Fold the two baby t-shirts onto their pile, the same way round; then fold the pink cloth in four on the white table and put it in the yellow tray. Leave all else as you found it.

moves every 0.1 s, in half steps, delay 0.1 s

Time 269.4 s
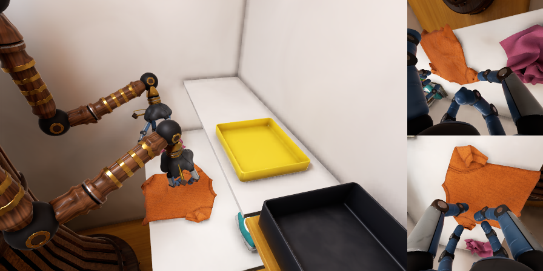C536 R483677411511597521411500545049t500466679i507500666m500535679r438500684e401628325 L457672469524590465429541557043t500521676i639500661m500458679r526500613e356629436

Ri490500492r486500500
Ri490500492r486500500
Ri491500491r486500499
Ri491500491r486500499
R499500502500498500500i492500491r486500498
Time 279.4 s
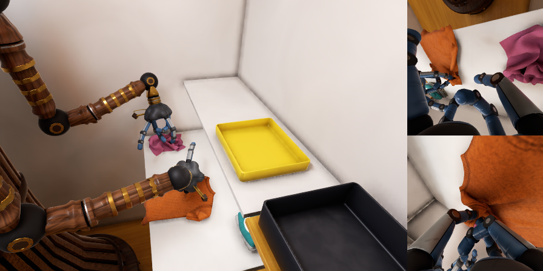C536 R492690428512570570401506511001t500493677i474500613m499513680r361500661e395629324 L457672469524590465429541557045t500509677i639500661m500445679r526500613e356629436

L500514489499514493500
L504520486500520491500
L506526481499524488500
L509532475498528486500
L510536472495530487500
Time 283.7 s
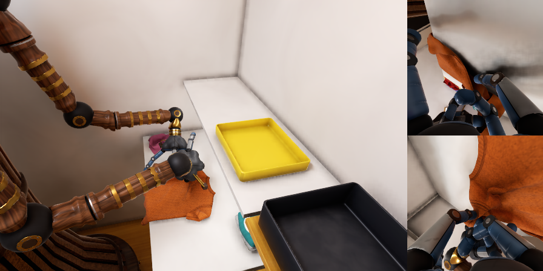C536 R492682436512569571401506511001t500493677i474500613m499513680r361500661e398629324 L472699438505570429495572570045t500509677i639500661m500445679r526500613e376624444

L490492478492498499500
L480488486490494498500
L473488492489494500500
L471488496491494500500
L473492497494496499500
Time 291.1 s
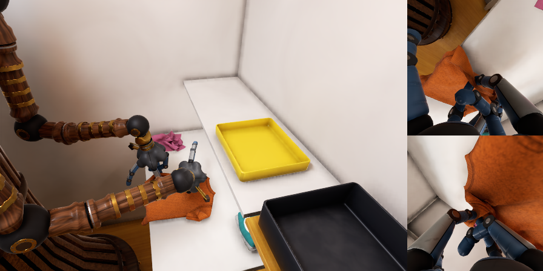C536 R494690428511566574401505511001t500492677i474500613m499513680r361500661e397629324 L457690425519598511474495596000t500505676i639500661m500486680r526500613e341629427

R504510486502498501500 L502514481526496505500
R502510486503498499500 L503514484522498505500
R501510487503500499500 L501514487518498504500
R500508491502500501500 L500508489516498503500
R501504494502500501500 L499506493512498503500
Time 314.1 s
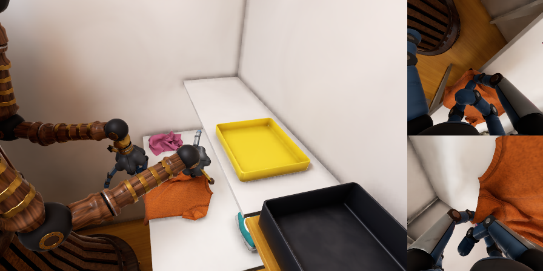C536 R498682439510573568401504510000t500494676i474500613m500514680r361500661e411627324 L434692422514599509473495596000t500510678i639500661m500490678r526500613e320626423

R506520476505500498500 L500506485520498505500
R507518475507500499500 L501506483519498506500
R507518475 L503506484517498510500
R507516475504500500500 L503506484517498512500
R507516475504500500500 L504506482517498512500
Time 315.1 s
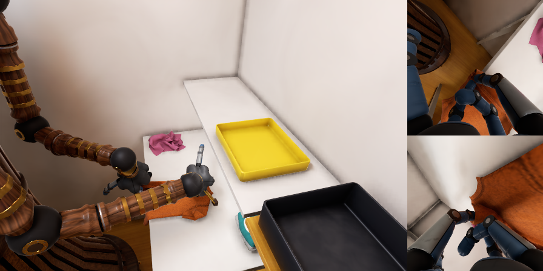C536 R502692426511566574401505511000t500494676i474500613m500514680r361500661e405628323 L436696415496591540475460588000t500510678i639500661m500490678r526500613e340629426

R503516479503500499500 L503510488512498508500
R504512482 L502508490508500506500
R503510488 L501504494505500504500
R501506494 L500502496503498503500
R500502496
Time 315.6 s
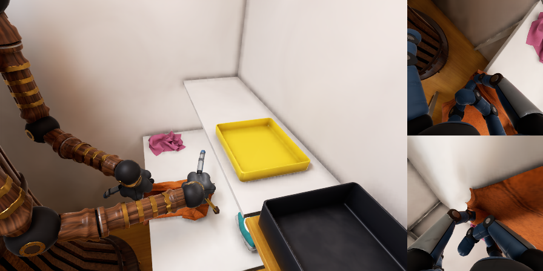C536 R503696421511565575401505511000t500494676i474500613m500514680r361500661e404628322 L436698412490587549476450584000t500510678i639500661m500490678r526500613e351629426

hold
hold
R497498501501500498500
hold
hold
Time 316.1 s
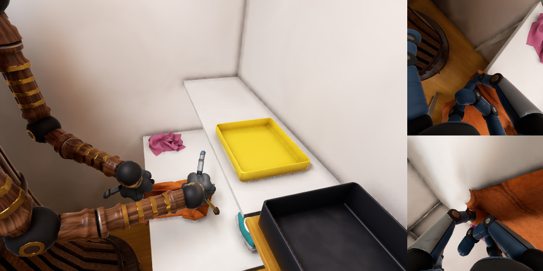C536 R503697421512565575401505511000t500494676i474500613m500514680r361500661e404628322 L436698412490587549476450584000t500510678i639500661m500490678r526500613e351629426

R496500498 L499500497
R495500496 L500502496503502499500
R493502492 L501502494
R491504491 L501502494503500499500
R491504491 L501502492503500499500
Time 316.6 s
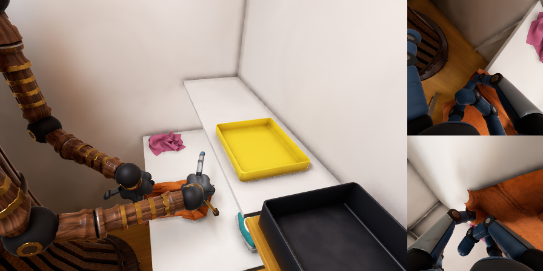C536 R502697420512565575401506511000t500494676i474500613m500514680r361500661e403628322 L437699411491586550477449583000t500510678i639500661m500490678r526500613e352629426

R491504491 L500504491503500497500
R493504492 L499502493503500499500
R495502496 L500502496
R497500497
hold
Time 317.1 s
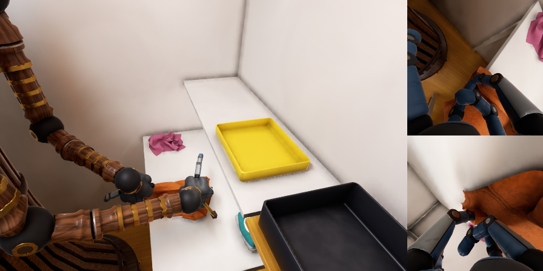C536 R501698418512565576401506511000t500494676i474500613m500514680r361500661e400629322 L437700410491585552476448582000t500510678i639500661m500490678r526500613e354629425

L497498501501500498500
hold
hold
hold
Lt500510502
hold
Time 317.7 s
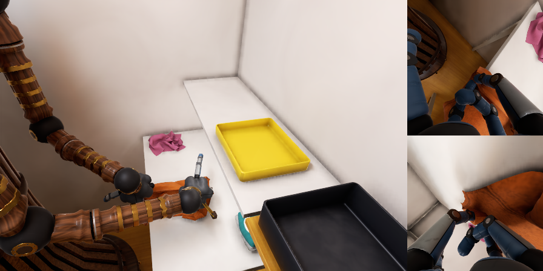C536 R501698418512565575401506511000t500494676i474500613m500514680r361500661e400629322 L437700410492585552476447582000t500510678i639500661m500490678r526500613e354629425

Lt500510502
Lt500510502
Lt500510501
Lt500510501
Lt500510501
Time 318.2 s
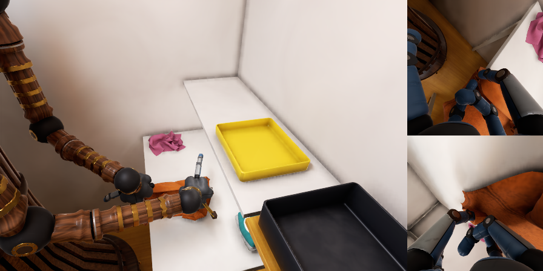C536 R501698418512565575401506511000t500494676i474500613m500514680r361500661e400629322 L437700410492585552476447582012t500526681i639500661m500495676r526500613e354629425

Lt500510500
Lt500506500
Lt500501499
Lt500498498
Lt500497498
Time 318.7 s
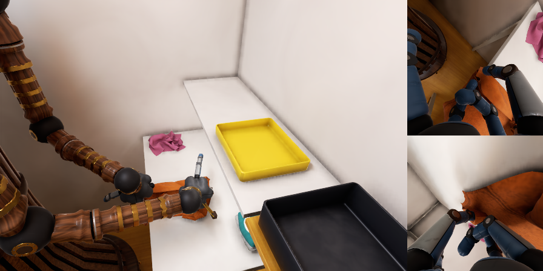C536 R501698418512565575401506511000t500494676i474500613m500514680r361500661e400629322 L437700410492585552476447582023t500537681i639500661m500495676r526500613e354629425

Rt500490503m500506501 Lt500497498
Lt500498498
Rt500490503m500506501 Lt500499499
Rt500490502m500506501 Lt500499499
Rt500490502m500506501 Lt500499499
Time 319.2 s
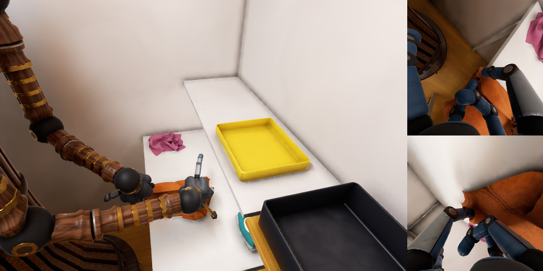C536 R501698418512565575401506511015t500484679i474500613m500519681r361500661e400629322 L437700410492585552476447582019t500533678i639500661m500495676r526500613e354629425

Rt500490501m500506500
Rt500490501m500506500 Lt500499499
Rt500490501m500506500
Rt500491500m500506500
Rt500495499m500506500
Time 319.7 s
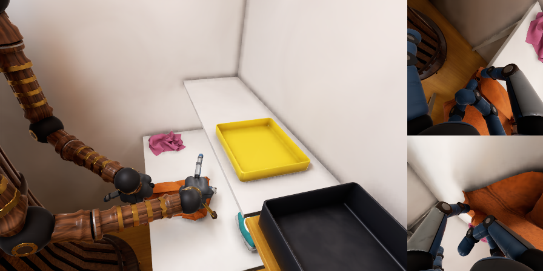C536 R501698418512565575401506511042t500467681i474500613m500528681r361500661e400629322 L437700410492585552476447582017t500532677i639500661m500495676r526500613e354629425

Rt500500498m500506500
Rt500503497m500506499
Rt500501499
Rm500502499
Rm500500499
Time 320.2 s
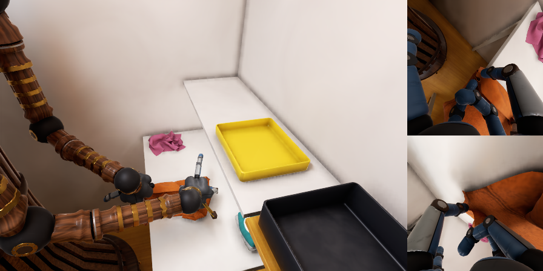C536 R501698418512565575401506511049t500466678i474500613m500535680r361500661e400629322 L437700410492585552476447582017t500531677i639500661m500495676r526500613e354629425

R498498499 L498498499
R499496493 L496498494
R501496487 L494500489
R502494481 L490500482
R501490474 L490496478497500501500
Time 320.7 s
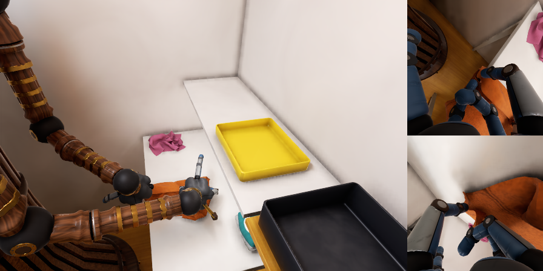C536 R501698416512565575401506511050t500465679i474500613m500535679r361500661e400629322 L437700408492585552476447582017t500531677i639500661m500495676r526500613e354629425

R501486468 L488494477495500498500
R501482463 L486490478494502495500
R502478461497500501500 L482484481491504491500
R499474464496500500500 L484476486488504488500
R498472466496500500500 L489474491486502487500
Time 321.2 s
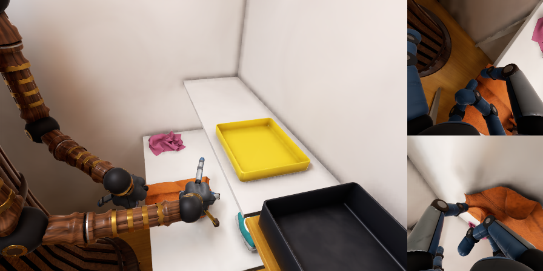C536 R502693405512566574401506511050t500465679i474500613m500535679r361500661e395629322 L433696401498589546475455586017t500531677i639500661m500495676r526500613e347629425

R498474466496500500500 L492474494486502487500
R499476464496500498500 L494474499488502488500
R497476463495500498500 L496474505489502486500
R494476464495500498500 L497474507489500486500
R492476464495500498500 L496476509488500488500
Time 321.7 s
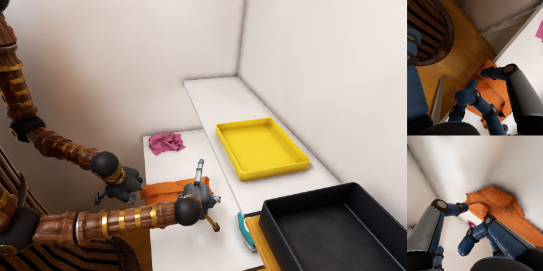C536 R502687396513568572401508511050t500465679i474500613m500535679r361500661e391629323 L433690401508593535472468591017t500531677i639500661m500495676r526500613e337629425

R492478464494500495500 L500476511488500488500
R492480464494500495500 L501474513488500488500
R491480461494500495500 L501474518488498488500
R490480463494500495500 L500474520488498488500
R490480465494500493500e480498491 L503476523488498488500
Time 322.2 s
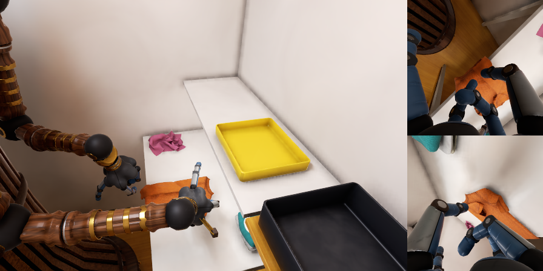C536 R500681384517572567402514511050t500465679i474500613m500535679r361500661e384629324 L434683405519595523468484594017t500531677i639500661m500495676r526500613e323627425

R489482466494500493500e480498480 L505476524488498488500
R487486470494500495500e482500477 L505480524489498491500
R491488472494500495500e486500478 L505482522491498491500
R494490480495500496500e488500483 L503486517494498493500
R495492487497500497500e492498490 L503490512495498496500
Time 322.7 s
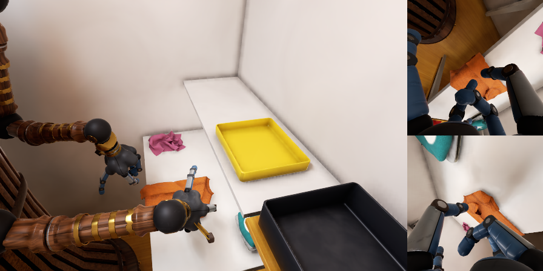C536 R498677376522574563402520510050t500465679i474500613m500535679r361500661e379629319 L436677410527595514466496594017t500531677i639500661m500495676r526500613e317625425

R495496491e496500494 L501494507
hold
hold
R499498502 L498500499501500498500
hold
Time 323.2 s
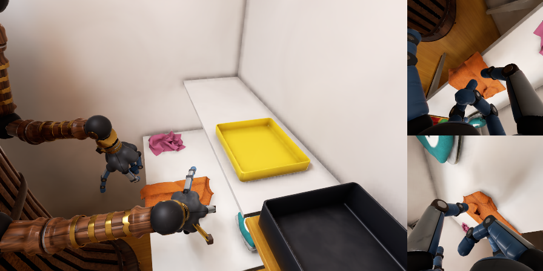C536 R497677375522574563403520510050t500465679i474500613m500535679r361500661e378629318 L436677411528595513465497594017t500531677i639500661m500495676r526500613e316625425

hold
Rt500510500i501500507m500506499r502500501 L497498501
Rt500508501i504500510r510500507
Rt500508501i504500511m500506499r512500508
Rt500508500i505500510m500507500r512500507
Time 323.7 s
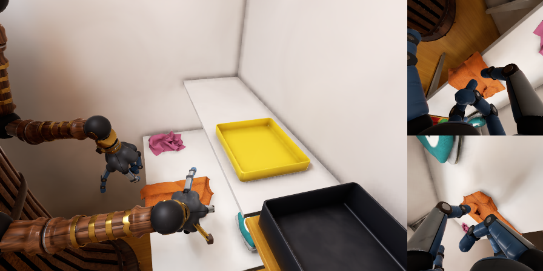C536 R497677375522574563403520510047t500473680i477500622m500540678r368500666e379629318 L436677411528595513465497594017t500531677i639500661m500495676r526500613e316625425

Rt500508501i505500511m500508501r513500507
Rt500508500i505500510m500509500r513500506
Rt500509499i506500510m500509501r513500506
Ri506500510m500508500r513500505
Ri507500510r513500505
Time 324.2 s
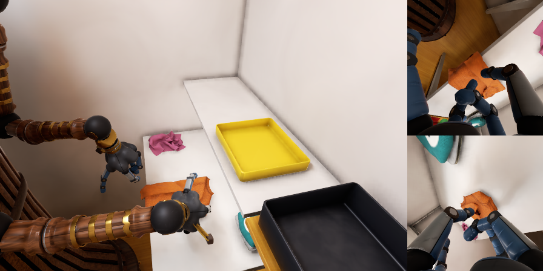C536 R497677375522574563403520510046t500486680i484500636m500551679r386500675e379629318 L436677411528595513465497594017t500531677i639500661m500495676r526500613e316625425

Ri507500509r513500504
Ri508500509r513500504
Ri508500509r514500503
Ri508500509r514500503 Lt500510500m500494501
Ri509500509r514500502
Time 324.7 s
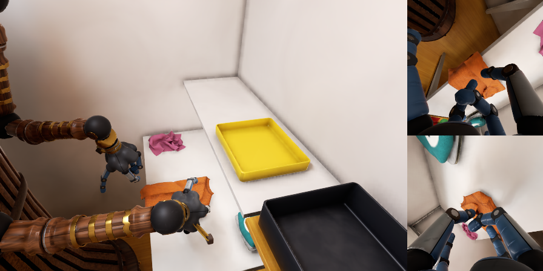C536 R497677375522574563403520510048t500488679i496500652m500555679r408500681e379629318 L436677411528595513465497594021t500534677i639500661m500494676r526500613e316625425

Ri509500509r514500502
Ri510500508r514500501 Lt500502500m500494501
Ri510500508r514500501 Lm500494501
Ri510500507r514500500 Lt500501501m500494501
Ri511500507r514500499 Lt500504502m500494500
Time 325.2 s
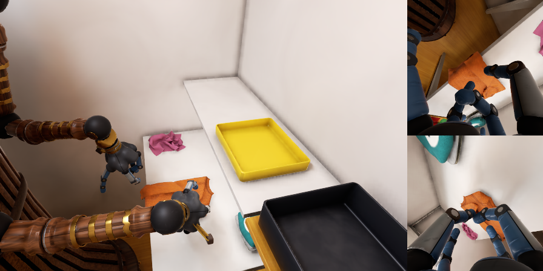C536 R497677375522574563403520510048t500488679i509500664m500555679r428500683e379629318 L436677411528595513465497594036t500541677i639500661m500485677r526500613e316625425

Ri511500507r514500499 Lm500494500
Ri511500506r513500498 Lt500502501m500494500
Ri512500506r513500498 Lm500494500
Ri512500505r513500497 Lm500494500
Ri512500505r513500497 Lm500494500
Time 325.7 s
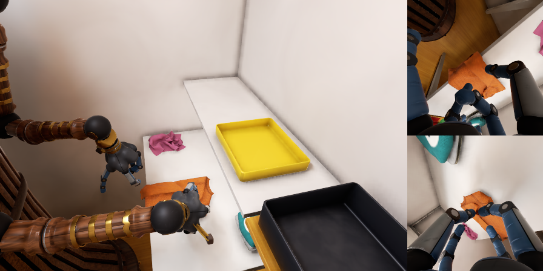C536 R497677375522574563403520510048t500488679i526500674m500555679r448500681e379629318 L436677411528595513465497594048t500545679i639500661m500477677r526500613e316625425

Ri512500504r513500496 Lm500494500
Ri513500504r512500496 Lm500494500
R495498498499502502500i513500504r512500496 L501498503496498500500m500493500
R492498494500506504500i513500503r512500495 L502494505494494499500m500493501
R488498488501508507500i513500503r512500495 L504490511489490500500m500492501
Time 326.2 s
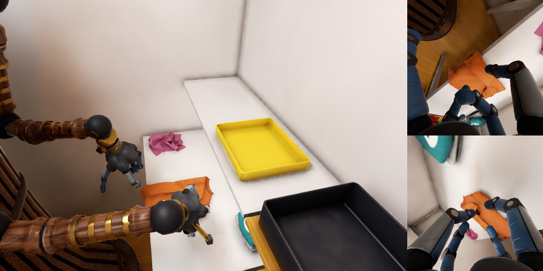C536 R497677375522575563403519511048t500488679i545500681m500555679r468500675e378629318 L437677411528595512464499593058t500545679i639500661m500468677r526500613e316625425

R487498485502510510500i513500502r511500494 L508490512485486500500m500491501
R484498482501512513500i513500502r511500494 L513488515481482498500m500491501
R481498478502514516500i514500501r511500493 L518486515479480497500
R478498477501516518500i514500501r510500493 L522486514481480498500
R477498479500516520500i514500500r510500493 L523488512480478500500
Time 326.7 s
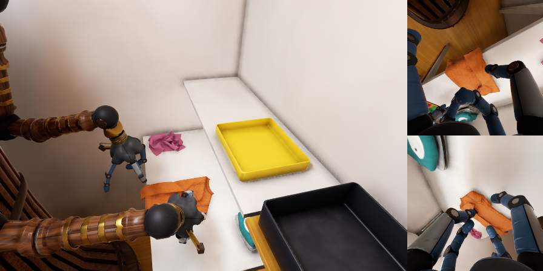C536 R492677369520577561403506525048t500488679i568500684m500555679r487500664e375628319 L441673415528596500449515584069t500545679i639500661m500456679r526500613e319625423

R478498481502518521500i514500499r510500492 L526490511482476501500
R478498481502518521500i514500499r509500492 L528494510483474503500
R478498481503518523500i514500499r509500492 L531496509486474507500
R477500483503518523500i514500498r509500492 L532498508488474508500
R478502486503518523500i514500497r508500491 L536498503489474510500
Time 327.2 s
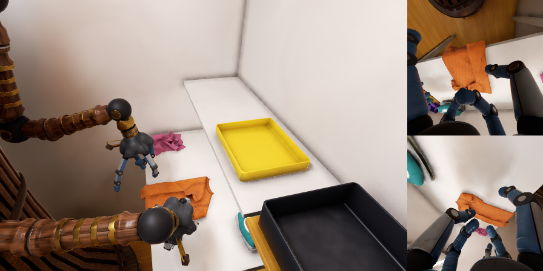C536 R487677364515579560409487540048t500488679i587500683m500555679r499500654e373628319 L448672417526596493431524568070t500545679i639500661m500455679r526500613e328627422

R479502488503516523500i514500497r508500491 L538500498488476512500
R481502489503516523500i514500496r507500491 L541502492486476511500
R481502489503514523500i513500496r507500491 L542502490486476511500
R481502489503514523500i513500495r507500490 L542502488486476511500
R482504492504514521500i513500495r506500490 L544502485486476511500
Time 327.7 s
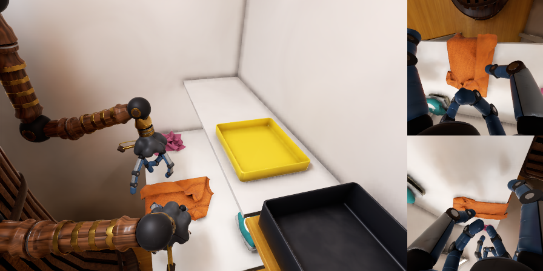C536 R481678361506580560423466554048t500488679i610500677m500555679r512500638e373628319 L461673415517598485413521544070t500545679i639500661m500455679r526500613e348629427

R482506492504512521500i513500494r506500490 L541504481487476509500
R482506492503512523500i513500494r505500490 L542504479488474508500
R485504495502514521500i513500493r505500490 L541506477490472507500
R484506497500514520500i512500493r504500491 L539508476495472506500
R484506497500514520500i512500493r504500492 L539512472497472507500
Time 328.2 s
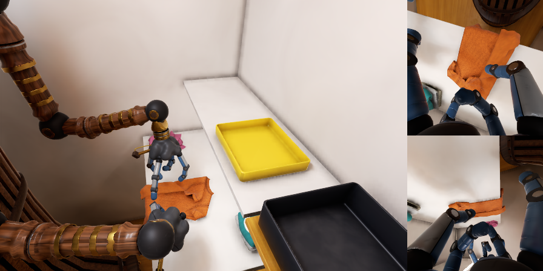C536 R477680359498579561439451562048t500488679i630500668m500555679r520500623e374628320 L473675409513597480403516518070t500545679i639500661m500455679r526500613e362628431

R486506498500514520500i510500493r504500493 L538514469498472510500
R487508499500512520500r504500493 L540516465497472512500
R489508500500510520500r503500495 L539518463495474511500
R488510501500510520500 L538522460495474511500
R490514502500512520500 L535528461496474509500
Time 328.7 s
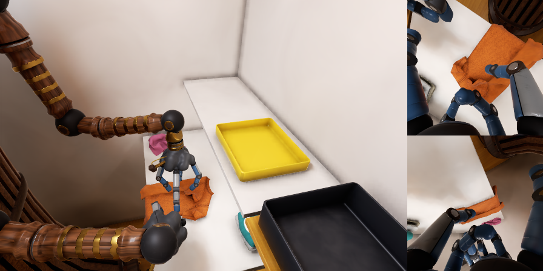C536 R473682359491578562457441568047t500488679i640500661m500555679r525500614e376628320 L484681399506598480400505492070t500545679i639500661m500455679r526500613e378625433

R491522505502510521500t500501499 L532534462498478505500
R493526510503508519500t500503498 L527538464498482504500
R494528513502506514500t500503498 L519538471497486501500
R496528514500504509500t500502498 L514534480497490501500
R494522513499502506500 L508528486498494499500
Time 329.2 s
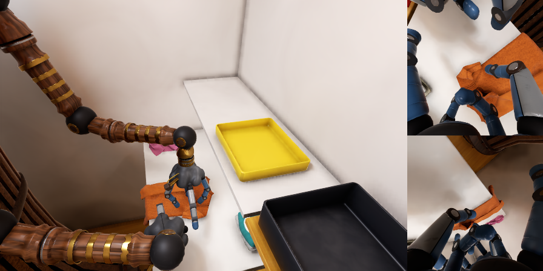C536 R472690361484575564472434570045t500491677i640500661m500555679r525500614e380629320 L491691390504598480403499475070t500545679i639500661m500455679r526500613e387622432

R493514510500502504500 L504518491
R496508505 L497510497
R497502501500500500500
R499498502
hold
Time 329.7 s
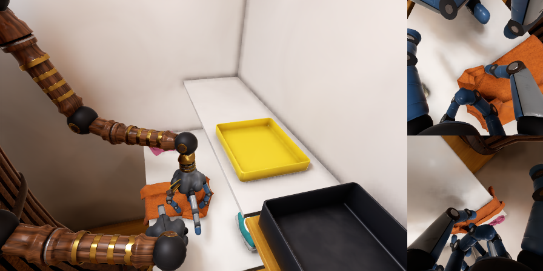C536 R472692363482574565474433570044t500491676i640500661m500555679r525500614e380629320 L492694389505598480403500474070t500545679i639500661m500455679r526500613e388622431

hold
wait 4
L499500502
L499502502
L497506501
L496510500
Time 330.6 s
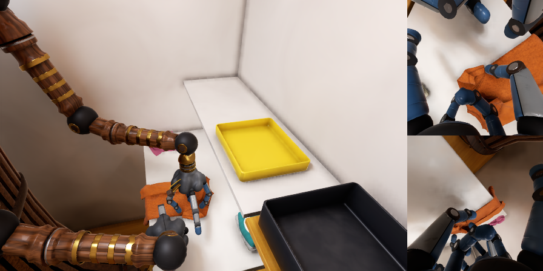C536 R472692363482574565474433570044t500491676i640500661m500555679r525500614e380629320 L492695389505598480403500474070t500545679i639500661m500455679r526500613e388622431

L496514500
L498516499
L498514499
L497510501
L497508501
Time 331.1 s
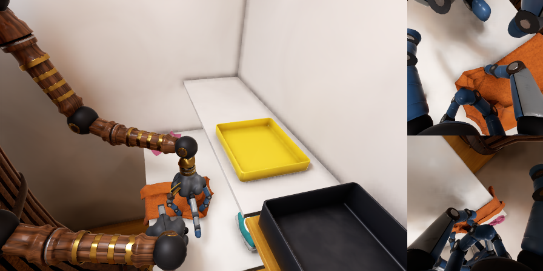C536 R472692363482574565474433570044t500491676i640500661m500555679r525500614e380629320 L492698388505598480403500475070t500545679i639500661m500455679r526500613e388622431

L497504501
hold
L497500501
hold
hold
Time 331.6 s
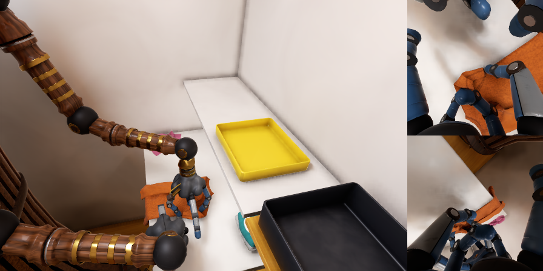C536 R472692363482574565474433570044t500491676i640500661m500555679r525500614e380629320 L492700388505598480403500475070t500545679i639500661m500455679r526500613e388622431

Lt500491501m500506501
Lt500492502
Lt500492502
Lt500491501m500506501
Lt500491501m500506501
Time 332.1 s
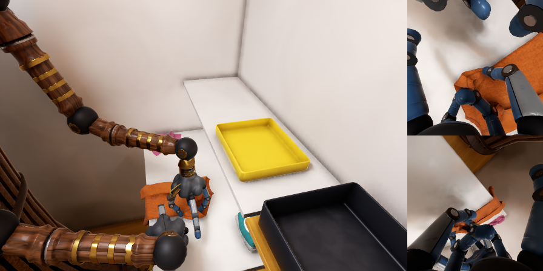C536 R472692363482574565474433570044t500491676i640500661m500555679r525500614e380629320 L492700388505598480403500475053t500534681i639500661m500462680r526500613e388622431

Lt500491501m500506501
Lt500491500m500506501
Lt500491500m500506501
Lt500489498m500506501
Lt500487496m500506500
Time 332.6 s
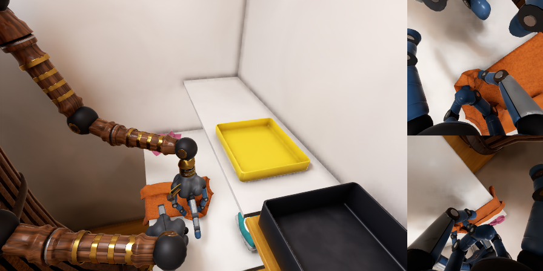C536 R472692363482574565474433570044t500491676i640500661m500555679r525500614e380629320 L492700388505598480403500475029t500519682i639500661m500470682r526500613e388622431

Lt500486495m500506500
Lt500491496m500506500
Lt500494497m500506499
Lt500497498m500508498
Lt500498498m500509497
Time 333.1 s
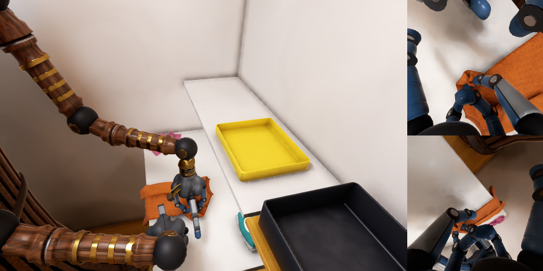C536 R472692363482574565474433570044t500491676i640500661m500555679r525500614e380629320 L492700388505598480403500475008t500505676i639500661m500478682r526500613e388622431

Lm500509497
Lt500499499m500509497
Lm500509496
Lm500510496
hold
L498492499
